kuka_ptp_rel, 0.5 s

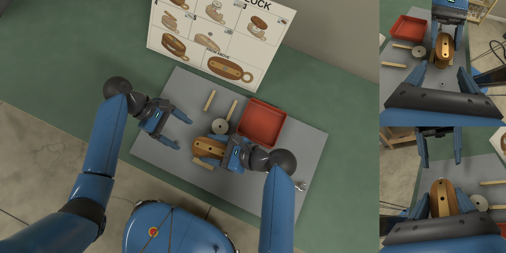R joints -15 9 72 54 -77 88, 448 66 95, -8 80 -60, 100 10 0, 62. L joints 18 5 81 49 -102 76, 448 159 117, 0 -78 -63, -100 0 0, 74. Torso joints 845. Base. Camera 279 55 950, 23 10 -97, 44 -90 1

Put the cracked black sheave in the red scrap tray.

R: PTP_REL {A1 4.45, A2 -7.69, A3 12.85, A4 -1.42, A5 -2.09, A6 4.89}
R: GRIP(51.8)
L: PTP_REL {A1 -2.04, A2 -2.97, A3 3.19, A4 1.11, A5 4.41, A6 3.65}
